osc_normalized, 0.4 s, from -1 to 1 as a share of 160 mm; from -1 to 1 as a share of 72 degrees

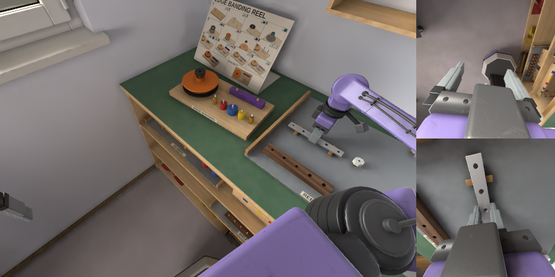R 287 -591 832, 0 0 -100, 24 -97 0, 23. L 428 276 950, 0 0 -100, 0 -100 0, 94. Base. Head -31 52. Camera 114 -39 1382, 52 -32 -79, -52 -85 0

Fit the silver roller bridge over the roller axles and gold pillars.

[0.029, 0.021, 0.096, 0.000, 0.001, 0.004, 1.00, 0.000, 0.000, 0.000, 0.000, 0.000, 0.000, -1.00, 0.000, 0.000, 0.000, 0.000, 0.000]
